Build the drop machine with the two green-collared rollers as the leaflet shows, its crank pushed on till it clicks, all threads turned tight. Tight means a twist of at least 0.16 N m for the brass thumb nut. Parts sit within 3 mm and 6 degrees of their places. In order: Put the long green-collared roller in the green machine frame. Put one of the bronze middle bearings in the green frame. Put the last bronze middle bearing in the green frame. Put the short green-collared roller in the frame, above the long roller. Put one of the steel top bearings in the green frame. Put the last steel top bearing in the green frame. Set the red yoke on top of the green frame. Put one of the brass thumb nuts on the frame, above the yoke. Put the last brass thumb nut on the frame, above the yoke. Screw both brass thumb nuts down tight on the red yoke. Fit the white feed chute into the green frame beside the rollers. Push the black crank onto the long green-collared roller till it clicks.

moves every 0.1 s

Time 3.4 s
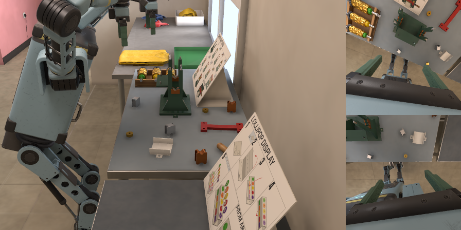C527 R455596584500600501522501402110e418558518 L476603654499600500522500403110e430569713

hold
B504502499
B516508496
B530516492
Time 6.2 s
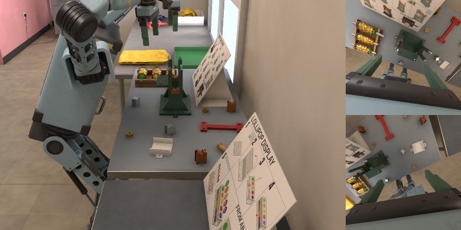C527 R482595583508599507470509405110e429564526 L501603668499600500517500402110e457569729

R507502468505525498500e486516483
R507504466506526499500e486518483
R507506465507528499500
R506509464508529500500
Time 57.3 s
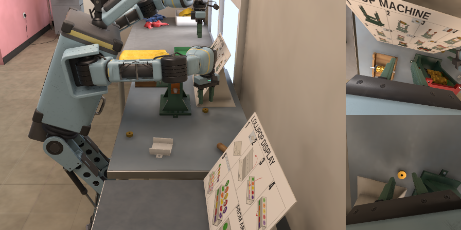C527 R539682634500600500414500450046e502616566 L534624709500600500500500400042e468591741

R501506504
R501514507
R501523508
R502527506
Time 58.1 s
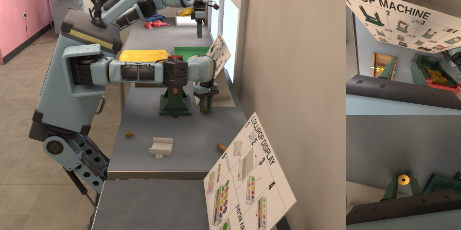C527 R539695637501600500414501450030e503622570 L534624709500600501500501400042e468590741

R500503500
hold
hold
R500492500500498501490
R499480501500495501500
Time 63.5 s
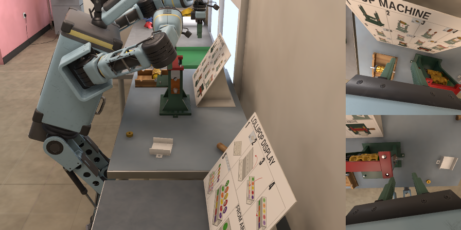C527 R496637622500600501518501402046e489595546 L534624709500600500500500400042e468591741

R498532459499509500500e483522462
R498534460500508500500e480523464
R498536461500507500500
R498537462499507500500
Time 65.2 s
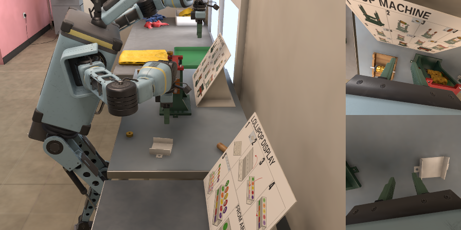C527 R494677581500600500501500400046e460621511 L534624709500600500500500400042e466590741

B463507499
B452509499
B446510498
B445510498
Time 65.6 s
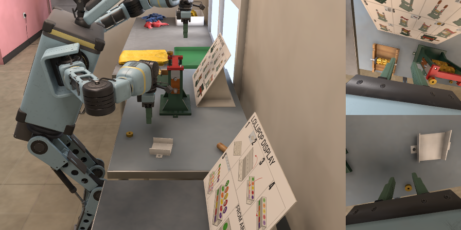C527 R473677580500600500501500400046e440621511 L513623709500600500500500400042e447590741

R501501500 B450510499
B460508499
B472505499
B487502499
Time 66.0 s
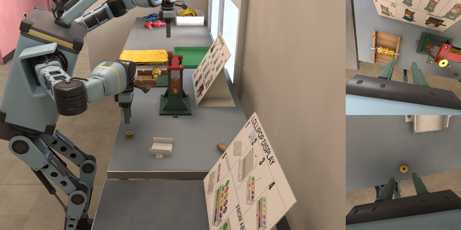C527 R453677581501600500500500400046e420621511 L494623709500600500499500400042e428590741

hold
hold
hold
hold
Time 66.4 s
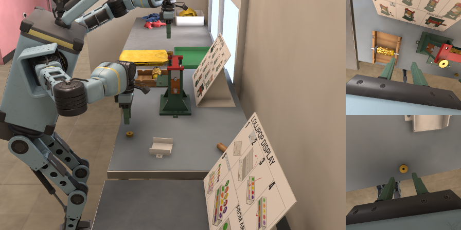C527 R454677580500600500500500400046e420621511 L495624708500600500499500400042e428590741

hold
hold
hold
hold
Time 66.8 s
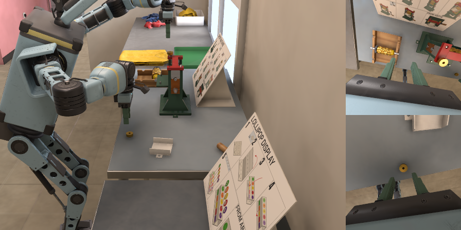C527 R454677580500600500500500400046e420621511 L495624708500600500499500400042e428590741

hold
R501509499 L500499492500496500500
R504520499 L501498483500491500500
R505530498 L502497476500487500500
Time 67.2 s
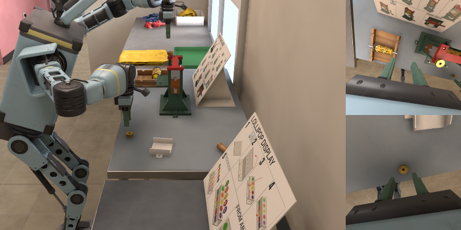C527 R454681580500600500500500400046e420622511 L495623705500600500506500400042e429590738

R504534498 L502497471500484500500
R502529499 L502497462500478500500
R501520500500500500476 L502496453499474500500
R500511500 L502497450499478499500
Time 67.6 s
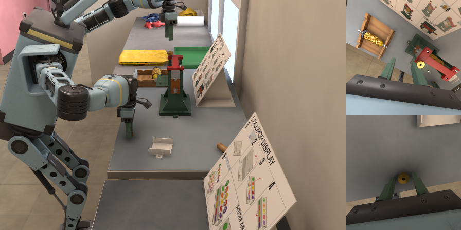C527 R455694580500600500500500400044e421625512 L496622688499600500537500407042e432588726

R500504500 L502498455500485499500
L501501470500492500500
L500504484
L501504495
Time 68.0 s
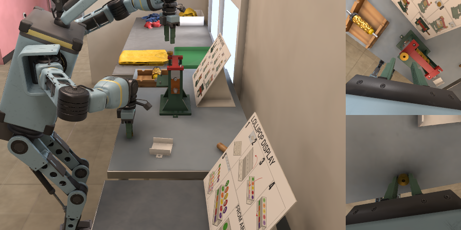C527 R455695580500600500500500400029e421626512 L497622674500600500550500414042e434589714

R500501500500500500490 L500502499
hold
L500500500
hold
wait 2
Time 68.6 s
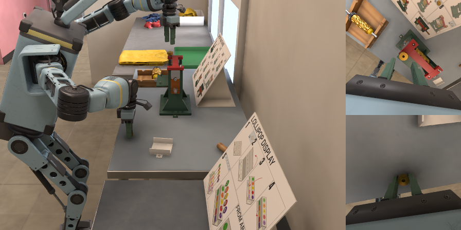C527 R455695580500600500500500400029e421626512 L497623674500600500550500413042e434589714

R500490500 L501508500
R501478502 L501516500
R508465508 L501523501
R515458515e519484512 L501526501
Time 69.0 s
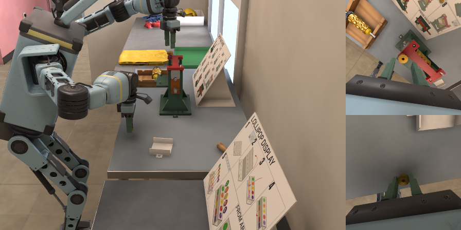C527 R457686581500600500500500400029e422624512 L497629674500600500550500413042e435591717

R522458521e527481518 L501523501
R527461525e530483521 L501516501500500500479
R529463526e530483524 L500508500
R530464525e528481526 L500504500
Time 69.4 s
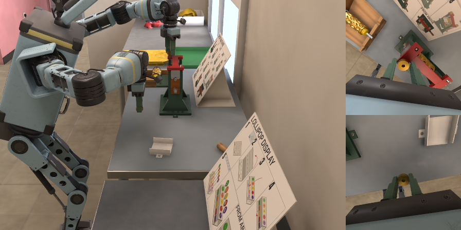C527 R468668592500600500500500400029e435616522 L498636674500600500550500413029e436595719

R530463523
R529461521
R529460519
R529460519 L500501500500500500490
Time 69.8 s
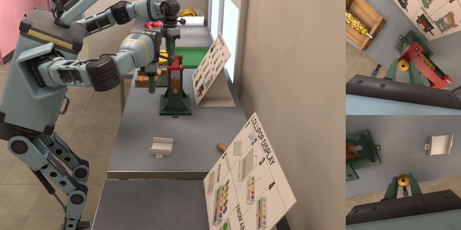C527 R481651601500600500500500400029e444608534 L498636674500600500550500413029e436595719

R529463522
R530466526
R533473530e518483542
R534479534e517484547
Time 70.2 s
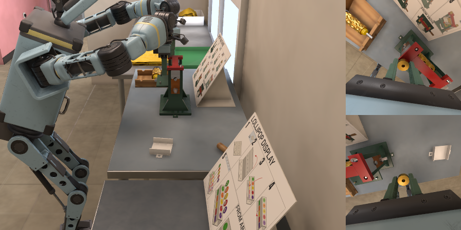C527 R494636613499600500500500400029e452600551 L498636674500600500550500413029e436595719

R534485537e516488551 Le499498500
R534490538
R532495536
R527500532
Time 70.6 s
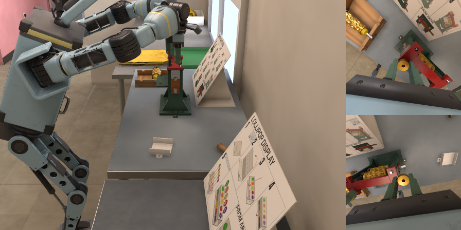C527 R508631630499600500500500400029e458596575 L498636674500600500550500413029e436594719

R517505520
R508508508
R504506501
hold
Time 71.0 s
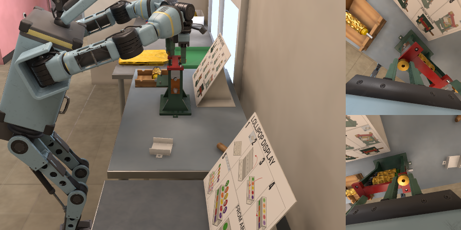C527 R513634635500600500500500400029e459597584 L498636674500600500550500413029e436594719

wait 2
R500500500
hold
R498501501
R493501502501501500500
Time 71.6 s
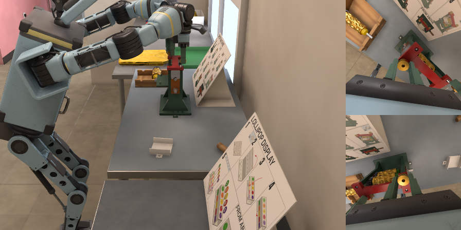C527 R512634636500600500500500400029e459597583 L498636674500600500550500413029e436594719

R492502502
R496503501
R499504501
R500504501
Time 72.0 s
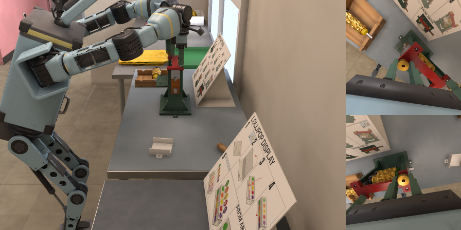C527 R510635636500600501499501400029e459598581 L498636674500600500550500413029e436594719

R500505500
R500505500
R500504500
hold
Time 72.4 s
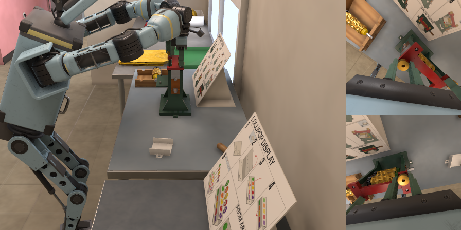C527 R510637636500600501499501400028e459599580 L498636674500600500550500413029e436594719

hold
R500501500500524500500 L500501500500521500500
R500501500500549500500 L500502500501543500500
R500501500501558500500 L500502500501551500500
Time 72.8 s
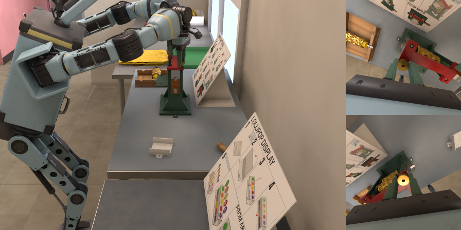C527 R510637636500600501454501411028e459598580 L498636674500600500511500401029e436595719

R500501500500559500500e498496499 L499502500501548500500
R500501501500559500500 L499502501501530500500
R500501501500559500500 L499501501500507500510
R500501501500559500500 L500501501500477500508
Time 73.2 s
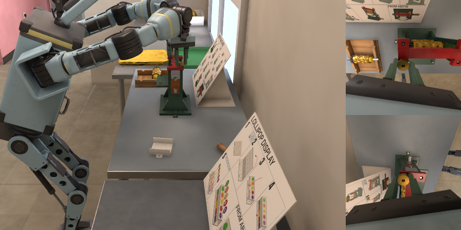C527 R510637636500600501402500480028e459597580 L497636674500600500483500402037e437596720

R500501501500558500500e498494499 L500501501500453500500e498494498
R500501501500558500500 L500500500500444500500
R500501501500559500500 L500500500500442500500
R500501501500558500500 L500500500500442500500
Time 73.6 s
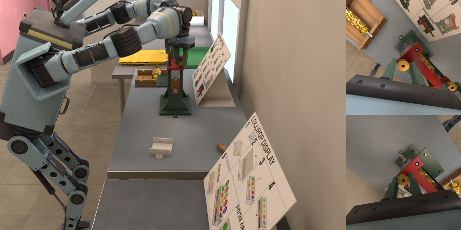C527 R510637636500600501423499563028e458595580 L497637674500600500562500422037e436594719

R500501501500558500500 L500500500499442500500
R500501501500558500500 L500500501499441500500
R501501501500558500500e497493501 L500500501500441500500e497492498
R501501501500558500500 L501499500500442500500
